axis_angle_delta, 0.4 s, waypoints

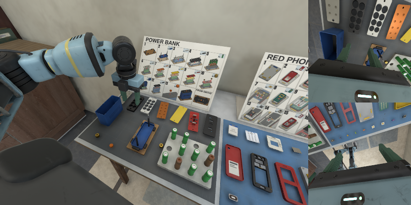R 371 -313 229, 0 0 -100, 0 -100 0, 110. L 509 312 102, -1 1 -100, 9 -100 -1, 52. Base. Head 28 43. Camera 205 39 458, 64 34 -68, 47 -88 0

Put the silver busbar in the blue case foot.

right position: 0.0 0.0 0.0
left position: 7.5 10.7 -3.1; rotation: 0.22 0.06 0.97 1.6
base: 0.0 0.0 0.0
